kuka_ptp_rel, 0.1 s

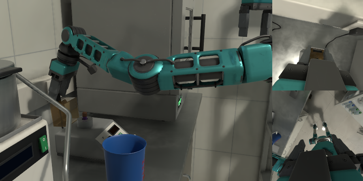R joints 131 12 -83 97 -48 98 -88, 283 22 387, 0 0 -100, 0 -100 0, 94. L joints 71 54 -34 46 -137 89 -157, 547 632 188, 27 26 -93, 71 -71 0, 45. Torso joints 232. Camera -340 798 433, 85 -45 -26, -47 -88 0

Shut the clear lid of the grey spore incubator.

L: GRIP(5.8)
